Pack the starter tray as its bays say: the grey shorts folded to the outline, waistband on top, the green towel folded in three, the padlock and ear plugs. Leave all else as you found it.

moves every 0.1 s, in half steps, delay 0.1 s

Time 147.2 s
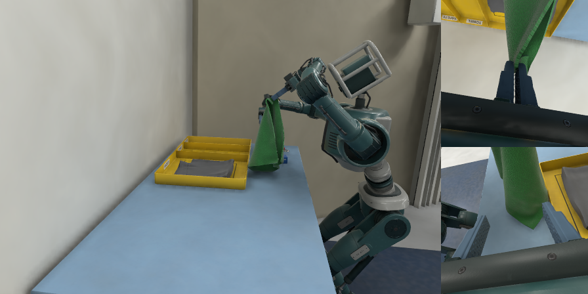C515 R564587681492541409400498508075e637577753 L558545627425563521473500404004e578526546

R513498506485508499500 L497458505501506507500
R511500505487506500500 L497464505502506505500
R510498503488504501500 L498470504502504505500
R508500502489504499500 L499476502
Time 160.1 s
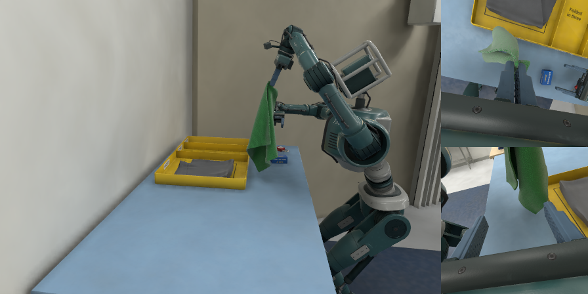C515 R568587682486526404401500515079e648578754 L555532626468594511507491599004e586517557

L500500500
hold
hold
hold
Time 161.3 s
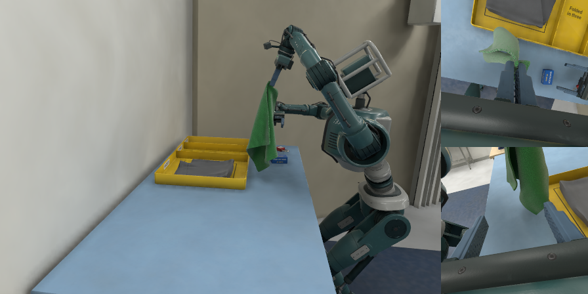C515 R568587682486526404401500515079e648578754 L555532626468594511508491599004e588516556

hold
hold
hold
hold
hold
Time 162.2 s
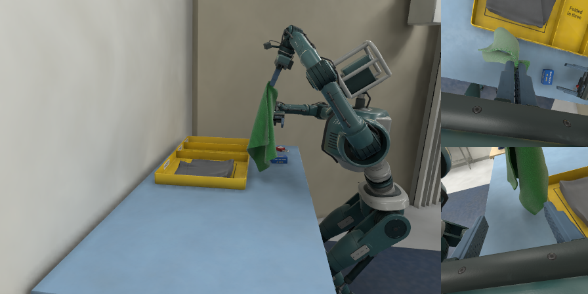C515 R568587682486526404401500515079e648578754 L555532626467594511508491599004e588516556

hold
hold
hold
hold
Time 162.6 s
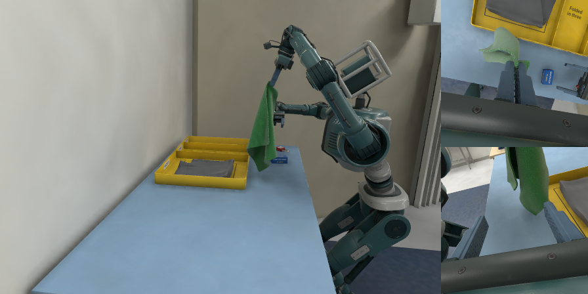C515 R568587682486526404401500515079e648578754 L555532626467594511508491599004e588516556

hold
hold
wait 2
R500504496
R499510488497500501492
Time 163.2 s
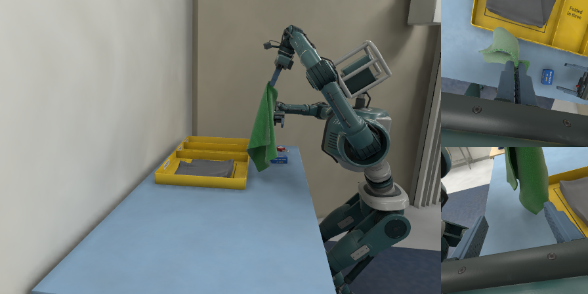C515 R568587682486526404401500515079e648578754 L555532626467594511508491599004e588516556

R498520477496500500500
R498526468493500501491
R498530463493500501500
R498532463493502501492
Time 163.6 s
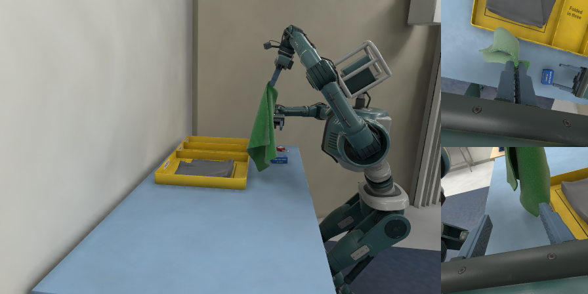C515 R567591678486523404401500515064e647579754 L555532626467594511508491599004e588516556

R498532463493500501500
R498532463493500501493
R496530463493500501500
R496530463493500501493
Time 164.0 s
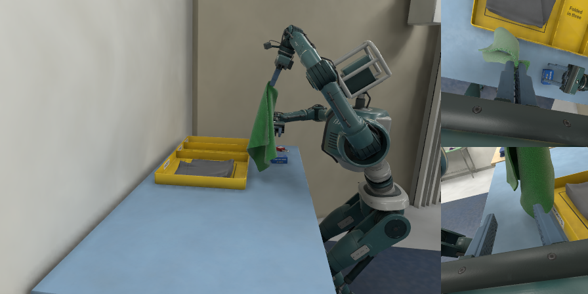C515 R567597670485517403401500515049e643581754 L555532626467594511508491599004e588516556

R498532463493500501500e479512497
R499530466493500501500e478510496
R497522474495500502500
R497514483
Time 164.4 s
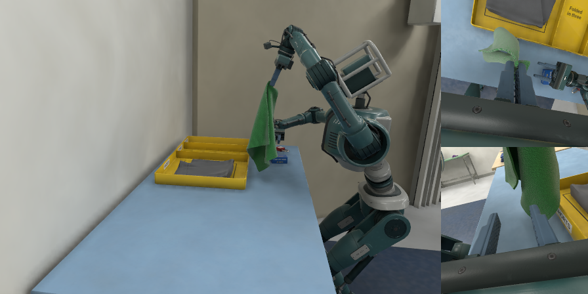C515 R566604662485512402401500515042e639584753 L555532626467594511508491599004e588516556

R499506493
R501502498500500500497
hold
R500500500
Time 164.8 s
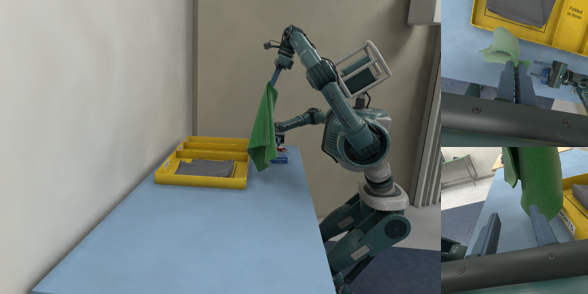C515 R566606660485511402401500515039e637585753 L555532626467594511508491599004e588516556

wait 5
R499498493
R499496484
R498494472498498499500
R497494465498496499500
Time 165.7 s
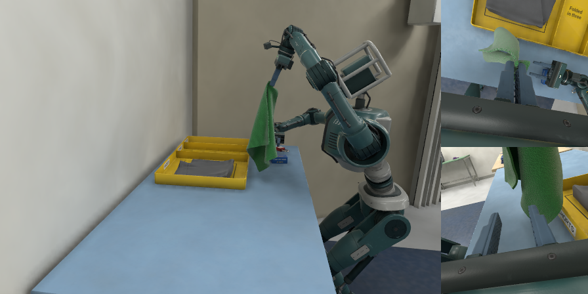C515 R566605658485511402401500515039e636586752 L555532626467594511508491599004e588516556

R494494462500496500500
R495492460500496500497
R495492460500496500497
R497492461500496500500
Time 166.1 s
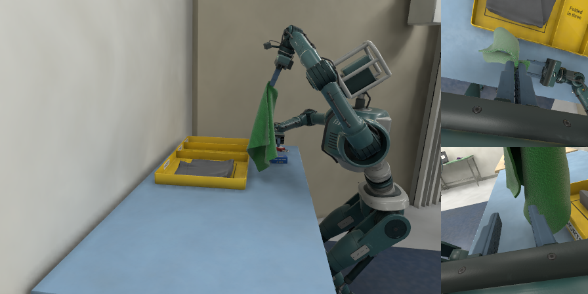C515 R565604650488510401401500512036e630587751 L555532626467594511508491599004e588516556

R494492462500496500500
R496494463
R497496470500498500500
R499496479
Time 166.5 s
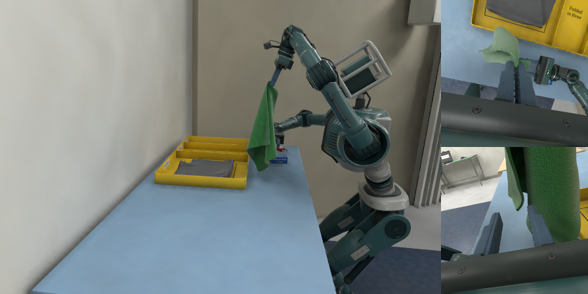C515 R564602642491510401400500509036e623588748 L555532626467594511508491599004e588516556

R498498490
hold
hold
hold
R500500496
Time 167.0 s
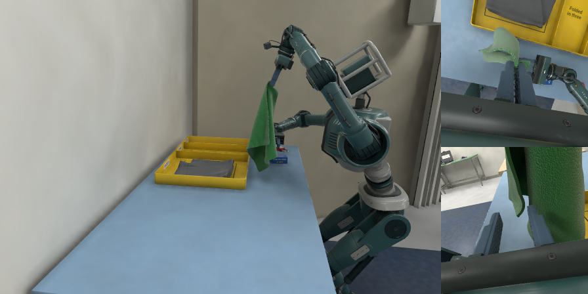C515 R564602639491510401400500509036e620589747 L555532626467594511508491599004e588516556

R499500488
R498502481
R496502476
R495502473500498500500e475498488
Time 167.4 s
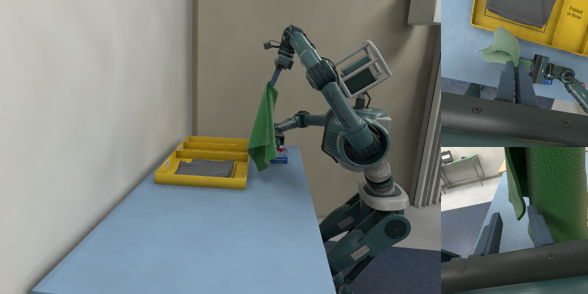C515 R563602637491510401400500509036e619589746 L555532626467594511508491599004e588516556

R496502471
R496502471
R497502474
R497502479
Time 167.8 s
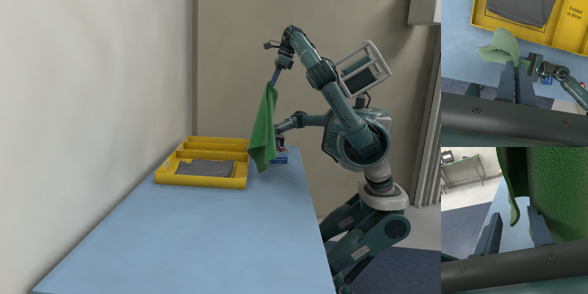C515 R562603630492510401400500508036e614589744 L555532626467594511508491599004e588516556

R498502486
R499500493
hold
hold
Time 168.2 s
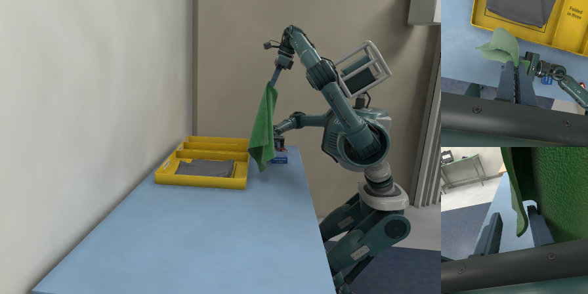C515 R562603628492510401400500508036e611590742 L555532626467594511508491599004e588516556

R500500500
hold
hold
R500500496500500500497
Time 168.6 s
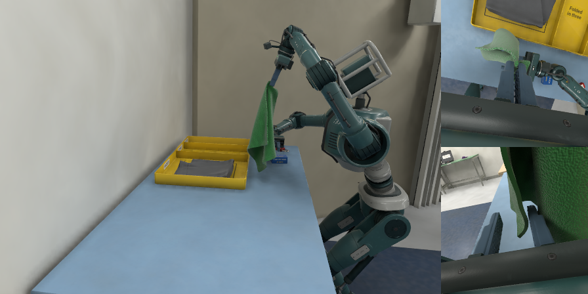C515 R562603628492510401400500508036e611590742 L555532626467594511508491599004e588516556

R500500491500500500490
R499502488
R497502488501500498490
hold
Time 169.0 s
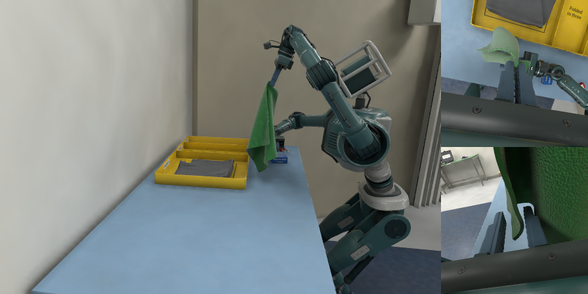C515 R562603626492510401400500508022e610590741 L555532626467594511508491599004e588516556

R497500496500500500497
R498500499499500502492
hold
hold
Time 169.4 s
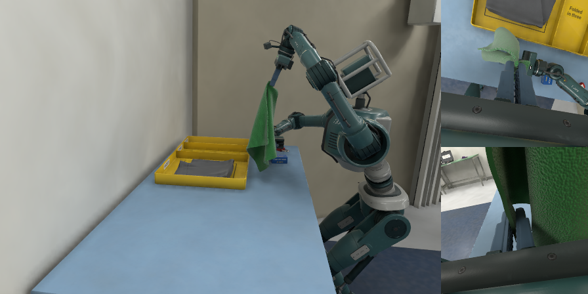C515 R561603625492510401400500508006e609590741 L555532626467594511508491599004e588516556

hold
hold
hold
hold
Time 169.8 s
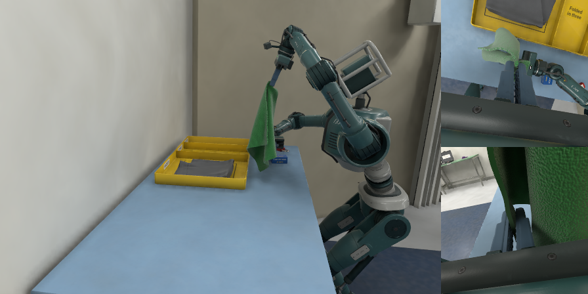C515 R561603625492510401400500508006e609590741 L555532626467594511508491599004e588516556

hold
hold
hold
hold
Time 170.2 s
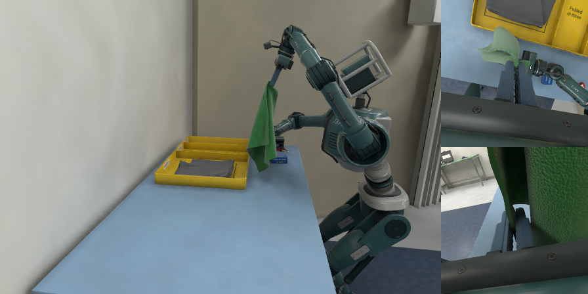C515 R561603625492510401400500508006e609590741 L555532626467594511508491599004e588516556

hold
hold
hold
hold
hold
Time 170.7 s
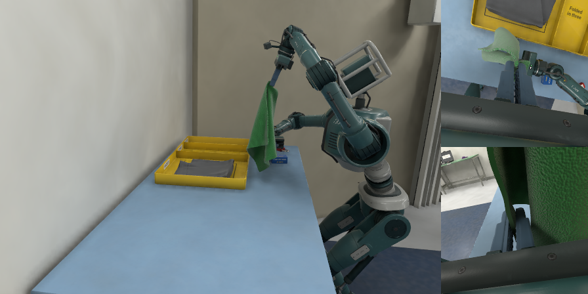C515 R561603625492510401400500508006e609590741 L555532626467594511508491599004e588516556

hold
hold
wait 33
R500500500500500500495
hold
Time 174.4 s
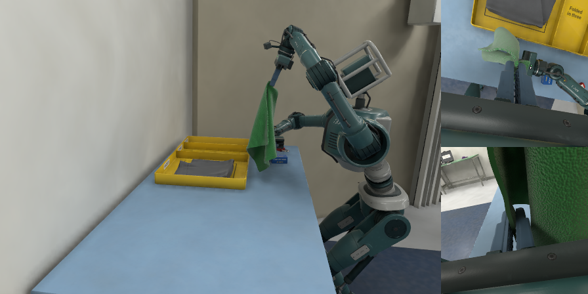C515 R561603625492510401400500508006e609590741 L555532626467594511508491599004e588516556

hold
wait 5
R499498502503500499500 L501500498
R500498504 L499500497500498500500
R502496510504500500500 L498500495502496501500
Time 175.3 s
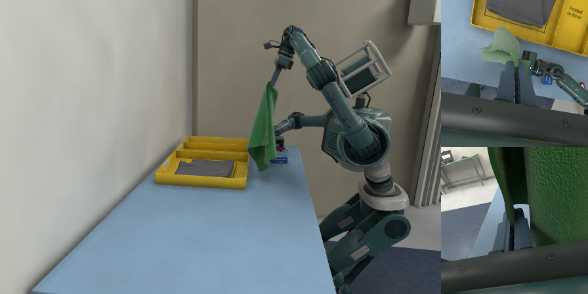C515 R561603625492511401400500508003e609590741 L555532626467594511508491599004e588516556

R502496514506502501500 L498500495503494499500
R501492521509502500500 L497500492503494499500
R503490526509502500500 L496502489503492499500
R503488530512504499500 L495502487503488499500
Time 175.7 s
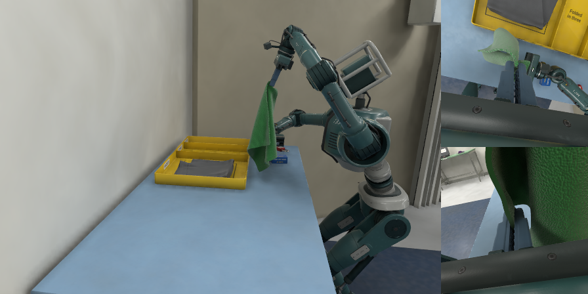C515 R562602628491515401400500509003e611586742 L555532625467594511504489599004e588516555

R504486533513504500500 L496502485503486499500
R502484537516504499500 L495502482505484498500
R503482539518504500500 L495502482505482498500
R502480537520506501500 L495504482505480498500
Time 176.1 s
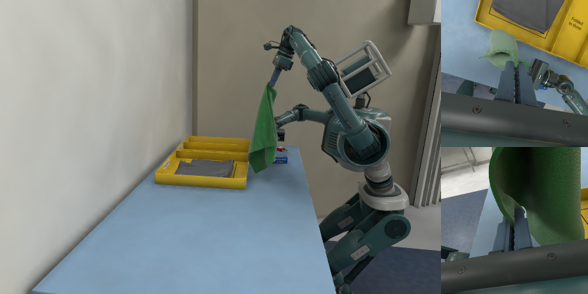C515 R562599635489524404401500512003e616578746 L554533622467594511495487599004e588516552

R500480533520506501500e525450508 L495504482505480498500e509498486
R499480530518504500500 L493504481505480498500e510498485
R499480526518504500500 L494502484505480498500
R499478526518504500500 L494504484507478499500
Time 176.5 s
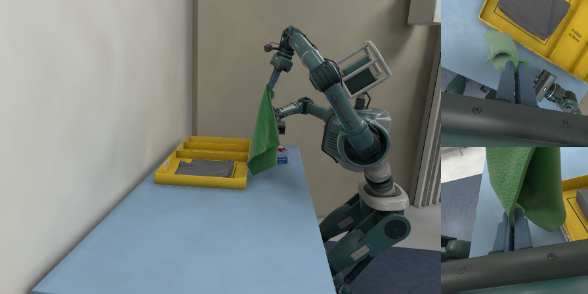C515 R562595643485537408401498515003e621569748 L553534618467594510480483597004e589516549

R498478523517504501500 L494504484507478499500
R498478523517504501500 L494504484505480498500
R498480523517506501500 L496504485505480498500
R499480521518506500500 L496504485505480498500
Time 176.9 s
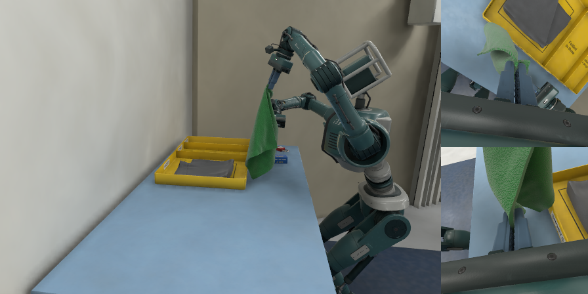C515 R562590648483548414402495517003e624563748 L552534615467594509466479592004e589517546

R498478519518504500500 L496504485507480499500
R498478519517504501500 L495506487507480499500
R498478519517504501500 L495506487507480499500e507498486
R497478516517504501500 L495506487505480498500e508498488
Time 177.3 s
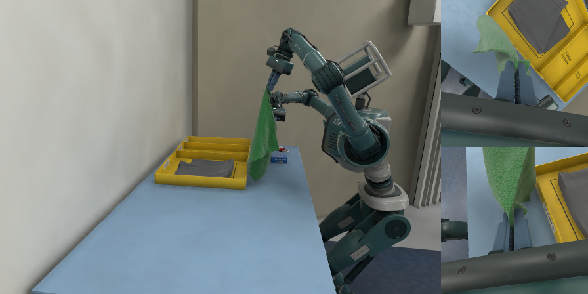C515 R561585652480559422402493520003e626558748 L551536611467594509452475584004e590517544

R496478513517504501500 L495506487505480498500e506500487
R496478513517504501500 L495508487505480498500e503502488
R497476512517504501500 L496506485507480499500e504502487
R497474510517504501500 L498506486507480499500e504502487
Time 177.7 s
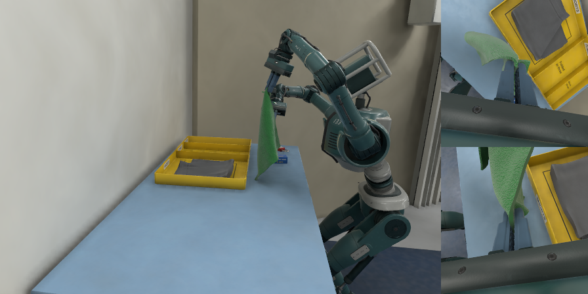C515 R561581656477568430403489521003e627552746 L550537609467594508440473575004e591517541

R497474507517506501500 L497508488507480499500e503502488
R497474507519506502500 L496510489505480498500e503502488
R497474507519504502500 L495510487505480498500e503502488
R497472507519504502500 L497510488507480499500e504502487
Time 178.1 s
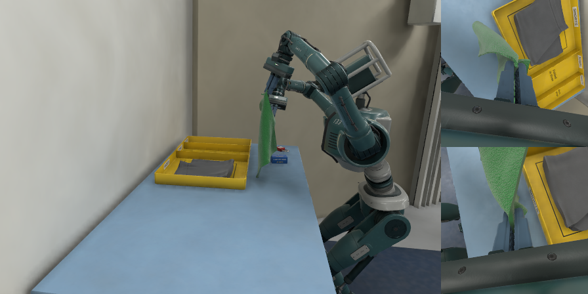C515 R560575658474576440404485523003e626546743 L549539606466594507430470565004e591518538

R495474506518504504500 L497512488507480499500
R495472506518504504500 L497514488507480499500
R497472507518504504500 L497514488505480498500
R497470507518504504500 L497514488505480498500
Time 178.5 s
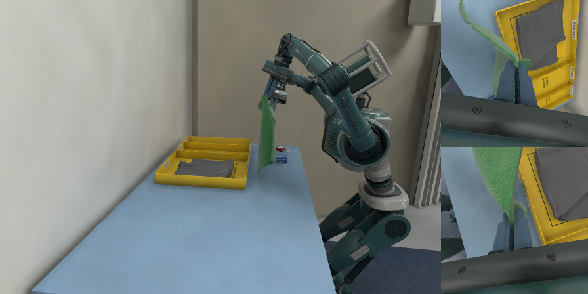C515 R559569659471583452405480523003e625539740 L549542603466594507421468552004e592518535

R497470507519504502500 L497516488507480499500
R495470506519504502500 L497518488507480499500
R496470505518504504500 L497518488507480499500
R497472505518504504500 L496516489505480498500
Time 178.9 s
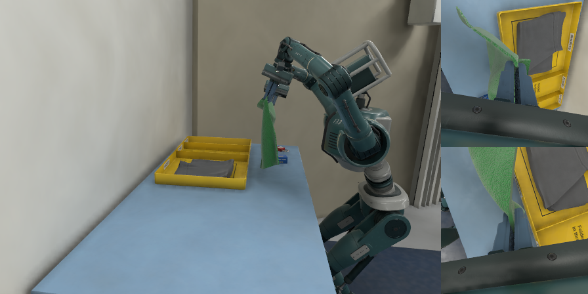C515 R558563661468588464406475523003e624533735 L548545601466594506414467539004e592519533

R497472505518504504500e504468473 L498516490505482498500e507500490
R497472505516504503500 L498518490504484500500
R499474506514504502500 L500516491504484500500
R498478504513502502500 L499514493504486500500
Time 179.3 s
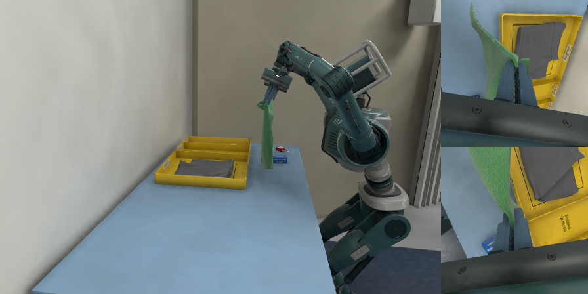C515 R558557662465591476407470522003e624527730 L548549598466594506409466526004e593520530

R499482502510502503500 L498510495504488500500
R499486502508502502500 L498508495503492499500
R499490502508500502500 L499506497503494499500
R499494502 L499506497
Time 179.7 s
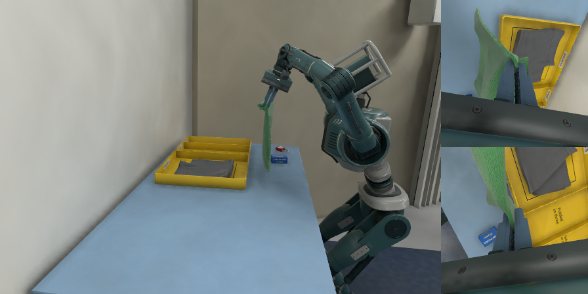C515 R557553663464592484408468522003e624523726 L547551597466594505408466517004e594521529

R499494502 L499504497500496500500
hold
hold
hold
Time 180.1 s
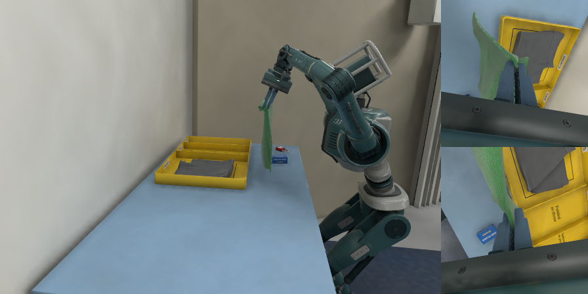C515 R557552663464592486408467520003e624523725 L547552597466594505407466514004e594521528

hold
hold
hold
hold
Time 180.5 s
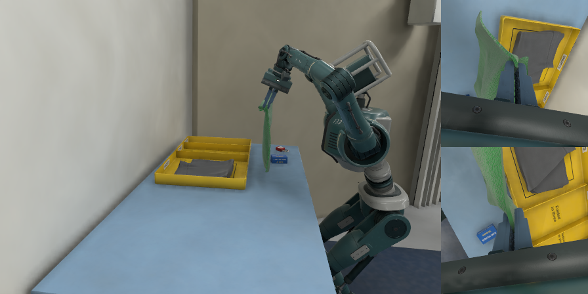C515 R557552663464592486408467520003e624523725 L547552597466594505407466514004e594521529

hold
hold
hold
hold
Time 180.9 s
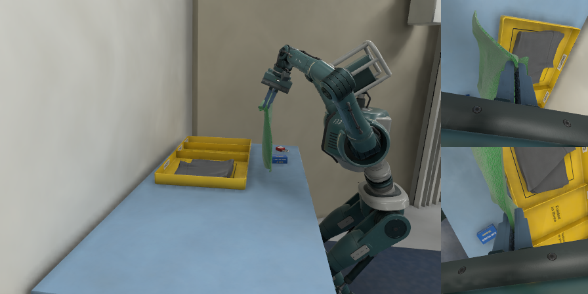C515 R557552663464592486408467520003e624523725 L547552597466594505407466514004e594521529

hold
hold
hold
hold
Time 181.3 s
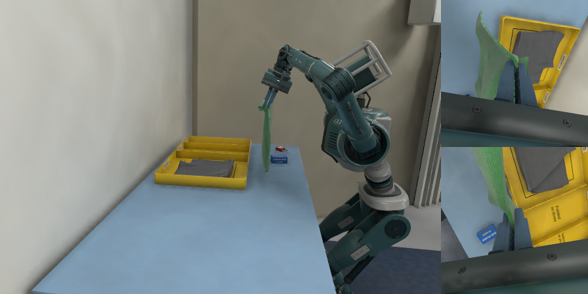C515 R557552663464592486408467520003e624523725 L547552597466594505407466514004e594521529

hold
hold
B500501500
B500503500
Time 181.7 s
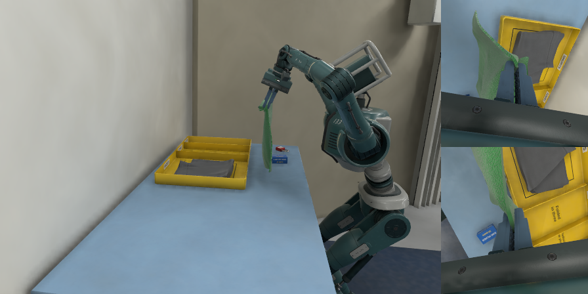C515 R557552663464592486408467520003e624523725 L547552597466594505407466514004e594521529

B500506500
R499500497 B500510500
B500514500
B500517500
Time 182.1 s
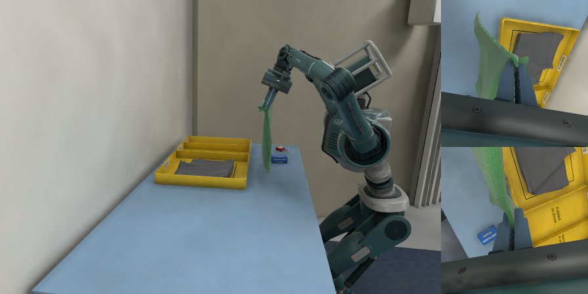C515 R557552661464592486408467520003e624523723 L547552595466594505407466514004e593521526

B500520500
B500522500
B500525499
L500500500 B500528499
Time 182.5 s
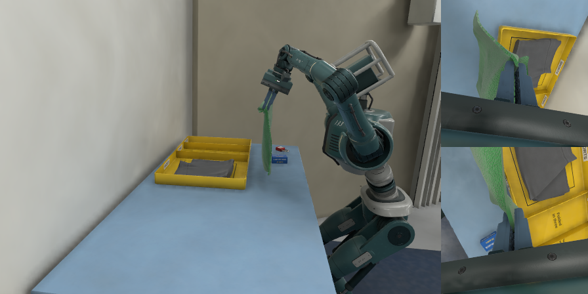C515 R556552652464592486408467520003e622523715 L546552586466594505407466514004e592521518

B499531500
B499533500
B500534500
B500536499
